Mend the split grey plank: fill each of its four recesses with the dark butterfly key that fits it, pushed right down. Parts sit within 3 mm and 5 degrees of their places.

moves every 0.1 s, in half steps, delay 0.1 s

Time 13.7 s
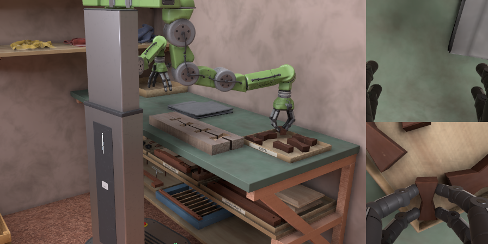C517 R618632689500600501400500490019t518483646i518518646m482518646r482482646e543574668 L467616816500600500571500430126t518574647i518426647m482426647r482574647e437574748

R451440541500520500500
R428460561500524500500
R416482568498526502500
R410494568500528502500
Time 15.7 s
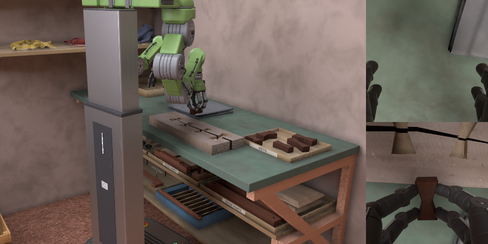C517 R513623724502600500438501579019t518483646i518518646m482518646r482482646e496588654 L467616816500600500571500430126t518574647i518426647m482426647r482574647e437574748

R397504495500526504500
R413506494500520504500
R442514496500512502500
R468518498
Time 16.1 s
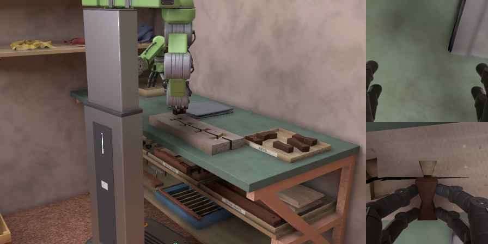C517 R495625723501600500450501587019t518483646i518518646m482518646r482482646e496590651 L467616816500600500571500430126t518574647i518426647m482426647r482574647e437574748

R486512499
hold
hold
hold
hold
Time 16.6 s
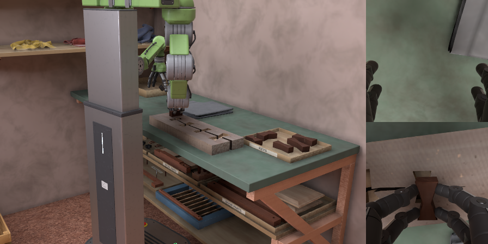C517 R493626723501600500451500587019t518483646i518518646m482518646r482482646e496591652 L467616816500600500571500430126t518574647i518426647m482426647r482574647e437574748

hold
R502500496
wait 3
R500500496
R500504494
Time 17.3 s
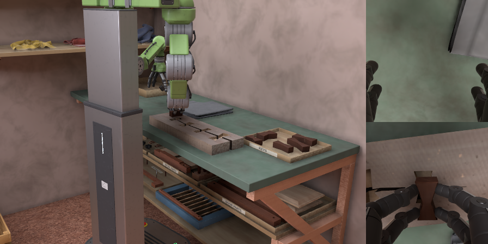C517 R494626723500600500451500587019t518483646i518518646m482518646r482482646e496592651 L467616816500600500571500430126t518574647i518426647m482426647r482574647e437574748

R497506492
R497506490e501498492
R499506490e501496490
R499508492e501500492
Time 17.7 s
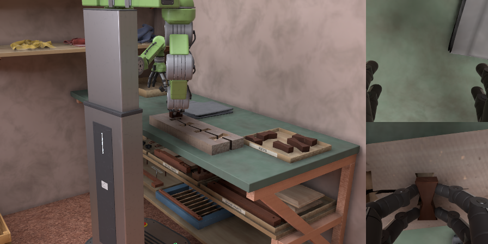C517 R493628722501600500451500587019t518483646i518518646m482518646r482482646e497592649 L467616816500600500571500430126t518574647i518426647m482426647r482574647e437574748

R498508494e500502494
R498508496e500500496
R500510498e500500496
R500510498e500500496
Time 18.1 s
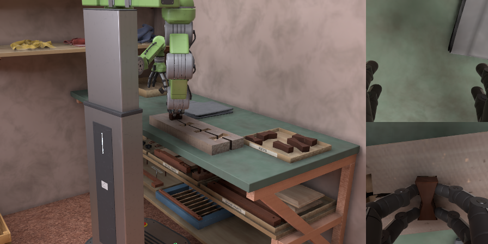C517 R493630721501600500451500587019t518483646i518518646m482518646r482482646e497592648 L467616816500600500571500430126t518574647i518426647m482426647r482574647e437574748

R500508498e500500496
R500508498e500500496
R500510498e500502496
R500510498
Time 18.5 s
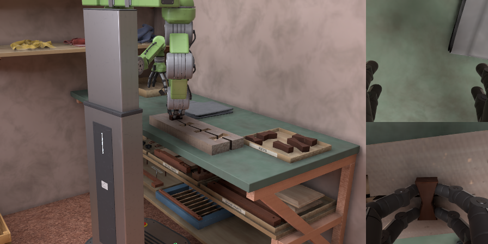C517 R493632721500600500451500587019t518483646i518518646m482518646r482482646e497592647 L467616816500600500571500430126t518574647i518426647m482426647r482574647e437574748

R498508498
R498508498
R500506498
Ri500488496m500488496
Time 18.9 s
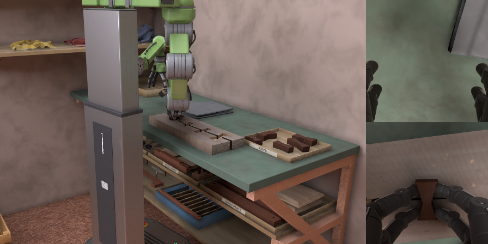C517 R493634721500600500451500587018t518483646i518517646m482518646r482482646e497593647 L467616816500600500571500430126t518574647i518426647m482426647r482574647e437574748

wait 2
R500502496t500505498i500494498m500494498r500506498
R500498496t500501500i500499500m500499500r500501500
R500494498t500499500i500501500m500501500r500499500
R500488498500498500500t500498500i500501500m500501500r500498500
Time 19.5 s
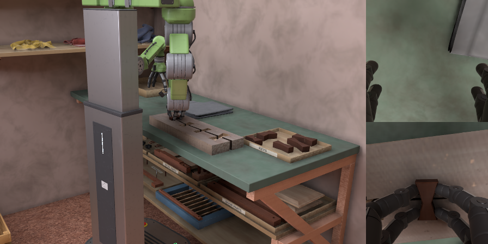C517 R493633721500600500451500587020t518482646i518519646m482519647r482482646e497593647 L467616816500600500571500430126t518574647i518426647m482426647r482574647e437574748

R504472498t500498500i500502500m500502500r500498500
R514458497t500497500i500502500m500503500r500497500
R544458497500498500500t500492500i500508500m500508500r500492500
R574470497t500487500i500513500m500513500r500487500
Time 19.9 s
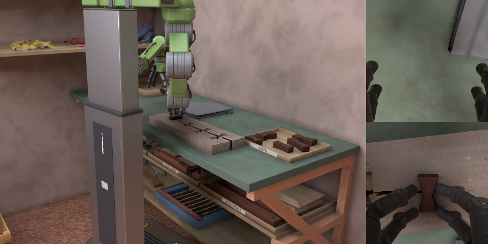C517 R496627721500600500450500586026t518479647i518521647m482521647r482479647e496588648 L467616816500600500571500430126t518574647i518426647m482426647r482574647e437574748

R594482498500496500500t500483500i500518500m500517500r500483500
R602494497t500482500i500519500m500519500r500481500
R606498497500496498500t500481500i500520500m500520500r500480500
R606498497500496498500t500481500i500520500m500520500r500480500
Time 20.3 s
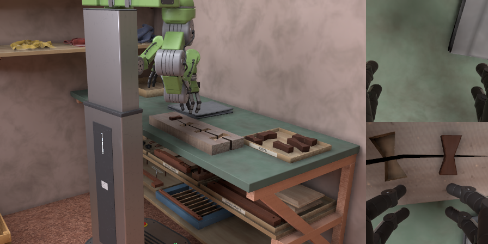C517 R516624720499600500448500585064t518459647i518540647m482540647r482460647e495585651 L467616816500600500571500430126t518574647i518426647m482426647r482574647e437574748

R606500497500496498500t500481500i500519500m500519500r500481500
R606500497500496496500t500486500i500514500m500514500r500486500
R606500497500496498500
R608498497502496498500
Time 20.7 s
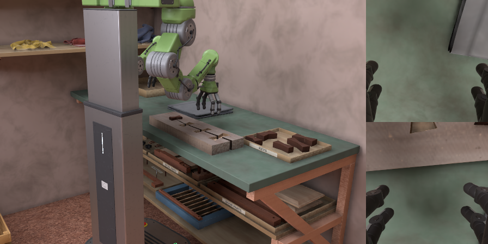C517 R539624720499600500445500584107t518438647i518561647m482561647r482439647e500583660 L467616816500600500571500430126t518574647i518426647m482426647r482574647e437574748

R608498493502496498500
R606500489500496496500t500501500
R605500483500496496500
R603498477500496498500
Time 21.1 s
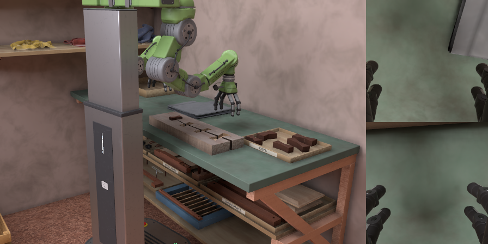C517 R562624718499600500443500582109t518437647i518562647m482562647r482437647e510582668 L467616816500600500571500430126t518574647i518426647m482426647r482574647e437574748

R602498471500496498500
R600498465500496498500
R600498461500496498500
R600498461500496498500
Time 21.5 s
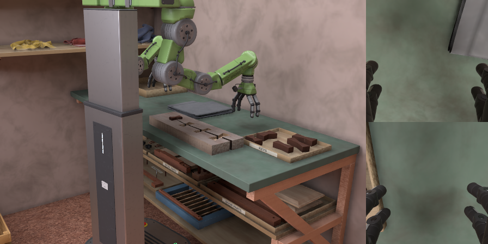C517 R584624711499600500440499580109t518437647i518562647m482562647r482437647e523579671 L467616816500600500571500430126t518574647i518426647m482426647r482574647e437574748

R600498461500496496500
R600500459502496496500
R597500457502496498500
R595498454500496498500
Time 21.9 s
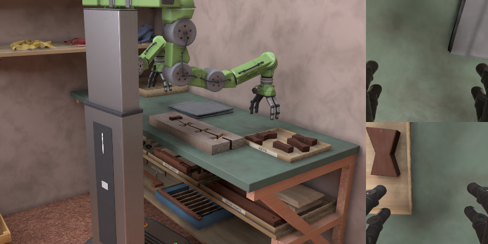C517 R606624702499600500438499578109t518437647i518562647m482562647r482437647e539575672 L467616816500600500571500430126t518574647i518426647m482426647r482574647e436574748

R588496444500496498500
R580496431500496498500
R567498419500496496500
R554498412500496496500
